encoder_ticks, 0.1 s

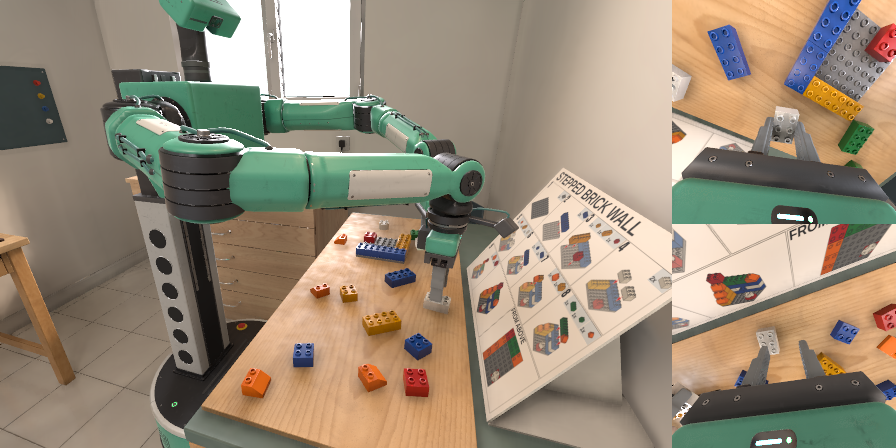R joints 85 35 -90 72 -93 86 47, 720 -254 73, 0 0 -100, -16 -99 0, 44. L joints 92 4 -104 63 98 -78 74, 689 -41 71, 1 0 -100, -28 96 -1, 31. Torso joints 630. Base. Camera 690 -795 406, -28 89 -37, 96 30 -1
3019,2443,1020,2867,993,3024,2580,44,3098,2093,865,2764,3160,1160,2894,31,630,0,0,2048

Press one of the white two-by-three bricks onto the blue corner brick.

3021,2444,1021,2867,994,3026,2579,44,3123,2126,869,2896,3159,1157,2847,21,627,0,0,2048
